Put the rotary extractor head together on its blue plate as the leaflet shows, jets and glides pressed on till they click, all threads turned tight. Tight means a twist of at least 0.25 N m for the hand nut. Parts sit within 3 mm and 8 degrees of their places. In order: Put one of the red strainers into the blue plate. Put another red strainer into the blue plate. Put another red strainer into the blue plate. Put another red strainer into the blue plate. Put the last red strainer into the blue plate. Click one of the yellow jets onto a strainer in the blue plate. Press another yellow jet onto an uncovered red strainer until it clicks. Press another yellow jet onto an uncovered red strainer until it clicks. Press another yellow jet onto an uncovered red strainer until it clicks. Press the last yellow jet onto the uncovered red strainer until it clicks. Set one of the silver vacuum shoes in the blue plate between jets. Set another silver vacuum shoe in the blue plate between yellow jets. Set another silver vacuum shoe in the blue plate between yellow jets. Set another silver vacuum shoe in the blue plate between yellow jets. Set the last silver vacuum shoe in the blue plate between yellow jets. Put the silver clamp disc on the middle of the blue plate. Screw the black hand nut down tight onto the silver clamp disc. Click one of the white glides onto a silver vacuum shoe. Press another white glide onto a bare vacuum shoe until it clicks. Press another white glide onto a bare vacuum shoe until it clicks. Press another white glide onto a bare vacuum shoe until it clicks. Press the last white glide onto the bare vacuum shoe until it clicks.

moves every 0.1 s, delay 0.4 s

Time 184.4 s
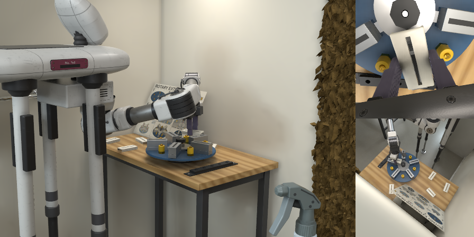C512 R524623750503600507551492585040e505575657

R500500500
hold
hold
R500501501
R500502501
R500505501501500500500
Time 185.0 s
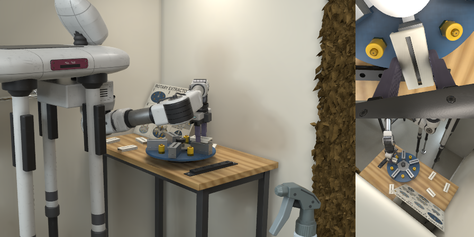C512 R529627746504600508553491585040e504578654

R500507501
R501505501
R502502503
R502501503
R502501503
R502501502498500501500
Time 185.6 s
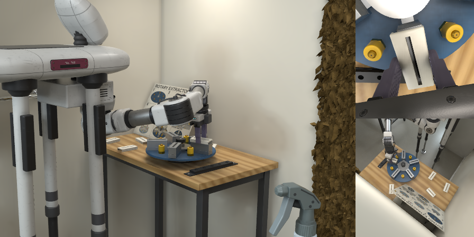C512 R529629747504600509553491584040e504579654

R501502501496500502500e505501509
R501503500496500503500
R500503500496500502500
hold
R500500500499500500500
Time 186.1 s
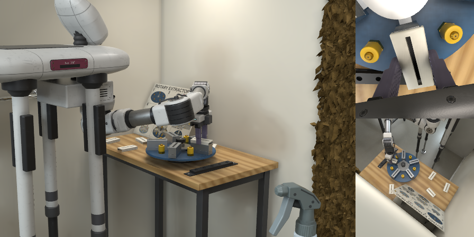C512 R530630747502600506553494585040e506579657

hold
R500500500
R500501500
R500504500
R500507500
R500509500
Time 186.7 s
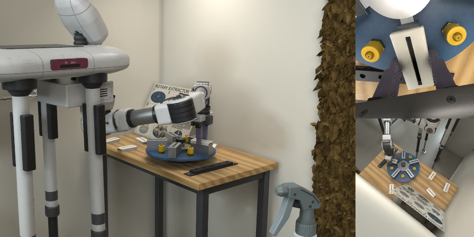C512 R530631747499600501553499585040e507579659

R500511500
hold
R500510500
R500506500
R500503500
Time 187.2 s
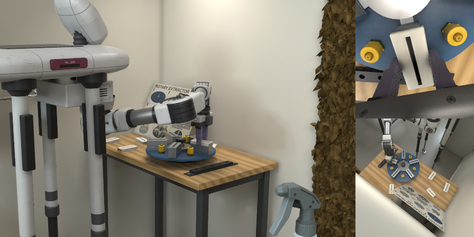C512 R530631747500600501553499585040e507579659

R500500500
R500498500
hold
hold
R500500500
hold
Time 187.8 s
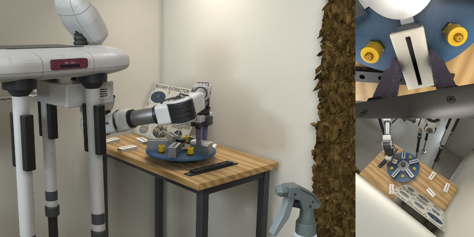C512 R530631747500600501553499585040e507579659

hold
hold
R500500500500500500512
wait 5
R500495500
R500483500500500501500
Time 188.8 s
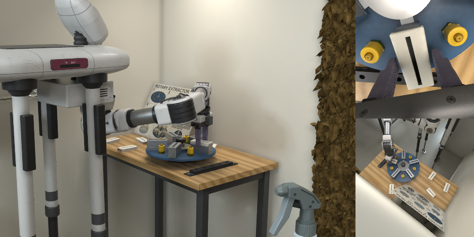C512 R530631747500600501553499585052e507579659

R495475503500499501500
R483477510500496500500
R470484518500491499500
R458493525500486500500
R451498529500481500500
R447503530499478500500e510500529
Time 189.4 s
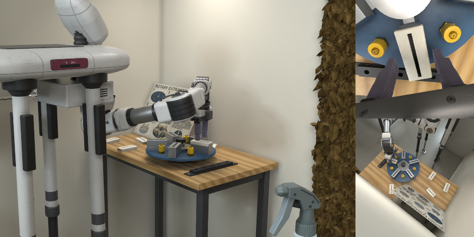C512 R527623749499600501551499586052e506575661

R447505530500476500500e511503533
R448507530500474500500
R449508530500472500500
R448510530500472500500
R448511530500472501500
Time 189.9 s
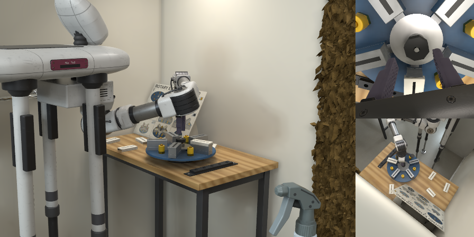C512 R502622764500600501519500598052e510573673

R449512530500473501500
R449513530500475500500e500506555
R449514530500476500500e497508556
R450516529500478500500e493508556
R452519528501482500500e490508553
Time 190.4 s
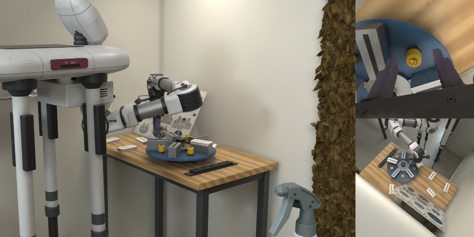C512 R475627780499600500469500595052e514573698

R458522525501487500500
R470522518500493501500
R482518510
R492510504
R498503501501500500500
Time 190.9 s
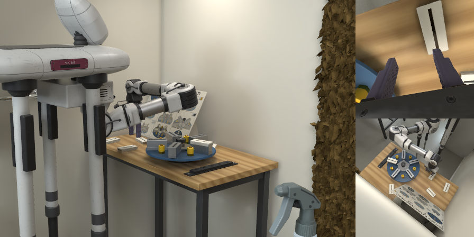C512 R449637794500600500438500578052e510577726

hold
hold
R500510501
R500520501
R500525501
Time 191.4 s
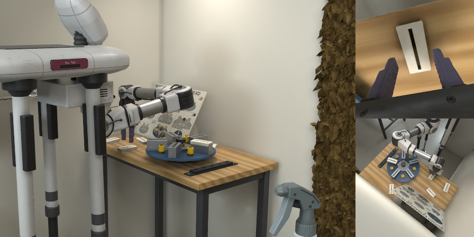C512 R445642797500600500436500577052e508579732

R500522500
R500514500
hold
hold
hold
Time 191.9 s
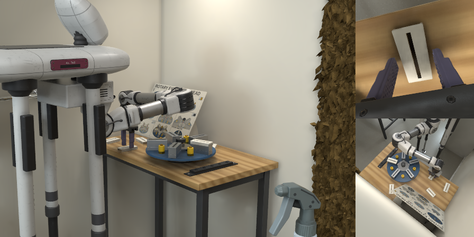C512 R445651797500600500436500577052e508583733

R500500500500500500460
R500500500500500500460
R500500500500500500460
hold
hold
R500500500500500500460
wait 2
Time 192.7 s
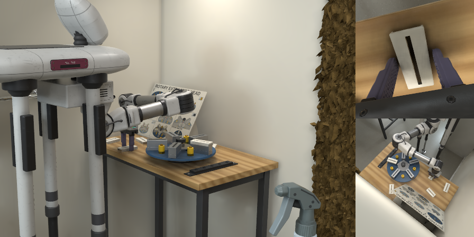C512 R445652797500600500436500577040e508584733

R501493499
R503479497500502500500
R511467489499506500500
R523461477498512500500
R533461467497518500500e511482453
R538465462496522499500e510483446
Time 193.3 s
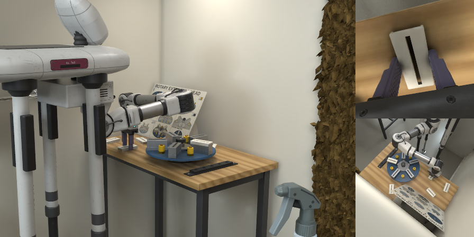C512 R445648797500600500437500578040e509582732

R541470459496524499500e506484443
R543474458496525498500e502484440
R543479457496523498500e499489440
R543485457496519498500e496494443
R536496465497513499500
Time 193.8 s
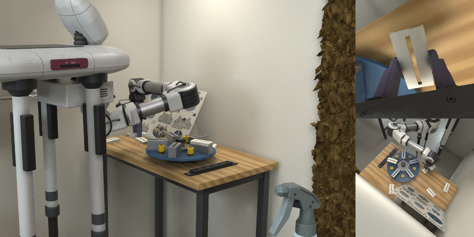C512 R462629780500600496465504594040e513572708

R524510477499507500500
R512515488
hold
hold
R500500500
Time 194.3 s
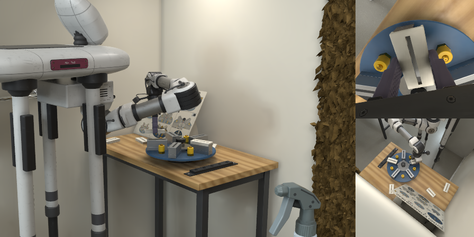C512 R480625762500600492493508599040e512571681

hold
R500501500
R499502500499500500500
R499504500
R499507500
R500507500
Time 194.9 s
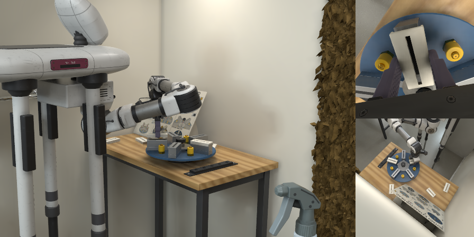C512 R482627761500600492493508599040e512572680

R500504498
R500501497
R500501496
R500501497502500500500
R500501499503500501500
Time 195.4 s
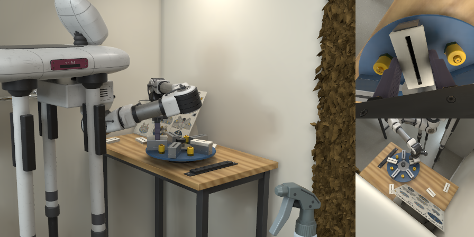C512 R481630760500600491493509599040e512573680

R500502500504500501500
R500502501505500500500
R500502501505500500500
hold
hold
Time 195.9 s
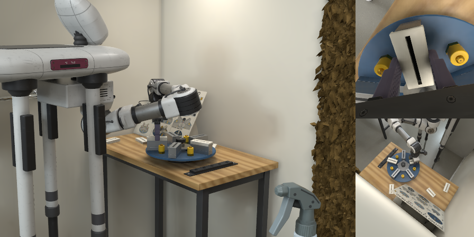C512 R481630760499600495494505600040e512575677

R500500501
hold
R500502500
R500505500
R500507500
R499508500
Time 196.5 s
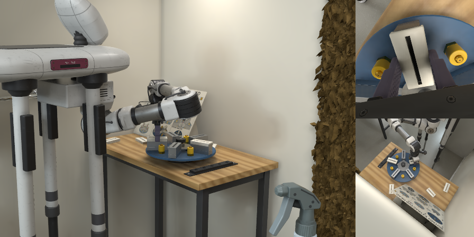C512 R481631760499600499494501600040e512576675

R499509500
hold
R500508500
R499504501
R499501501
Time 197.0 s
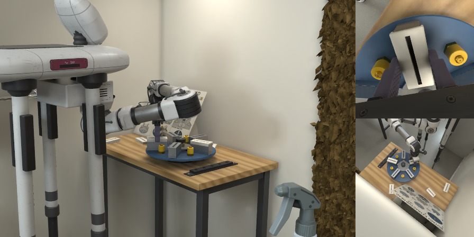C512 R482631760500600500494500600040e512576674

R499499501
R499498501
hold
hold
R500500500500500500500
hold
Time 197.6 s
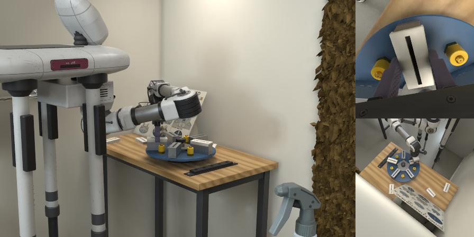C512 R482631760500600500494500600040e512576674

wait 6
R500500500500500500512
hold
hold
hold
hold
hold
R500497500
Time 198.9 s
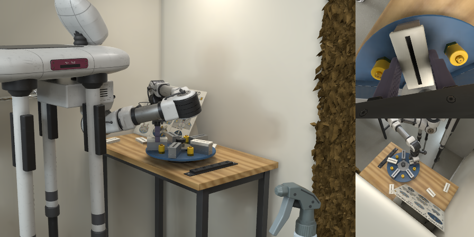C512 R482631760500600500494500600047e512576674

R500486500
R497476503500499501500
R489476512500497501500
R480483524500495500500
R471492535500492500500
R465498542500489500500
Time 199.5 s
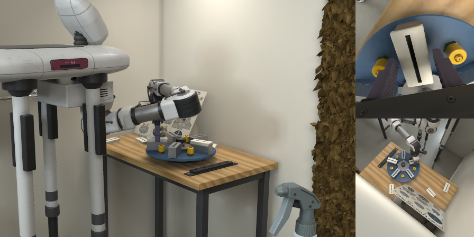C512 R481627760500600500494500600052e511574674

R462502545500486500500e500496566
R462505546500484500500e496499566
R462507546500483500500e492502564
R462508545501482500500e488504561
R462510545501481500500e484506560
